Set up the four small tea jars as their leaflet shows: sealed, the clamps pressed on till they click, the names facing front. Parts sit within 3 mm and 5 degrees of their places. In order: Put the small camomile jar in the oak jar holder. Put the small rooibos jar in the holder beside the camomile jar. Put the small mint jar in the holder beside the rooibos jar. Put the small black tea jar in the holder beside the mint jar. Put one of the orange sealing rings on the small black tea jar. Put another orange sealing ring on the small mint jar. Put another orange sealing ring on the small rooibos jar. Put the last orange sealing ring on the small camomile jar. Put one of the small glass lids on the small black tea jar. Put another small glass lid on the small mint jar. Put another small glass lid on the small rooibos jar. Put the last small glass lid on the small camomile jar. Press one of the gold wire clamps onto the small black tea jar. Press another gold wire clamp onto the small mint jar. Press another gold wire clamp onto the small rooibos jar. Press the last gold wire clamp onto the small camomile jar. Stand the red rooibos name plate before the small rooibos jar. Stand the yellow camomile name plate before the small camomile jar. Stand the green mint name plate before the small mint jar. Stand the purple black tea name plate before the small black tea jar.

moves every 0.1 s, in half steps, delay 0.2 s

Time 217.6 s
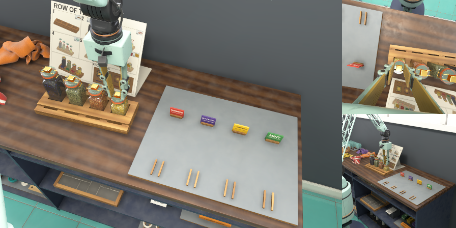C552 R462678413500600500403500524035e438507336

R522460499500492500490
R546468496498476499500
R569482496500460500500
R580500498500444500500
R579508495500434500500
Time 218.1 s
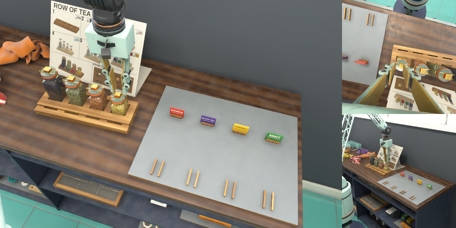C552 R470670413500600500400500508025e440505331

R578514497499430497500
R579516495499428497500
R579516495500428496500
R580516498500426496500
R576516496500428496500
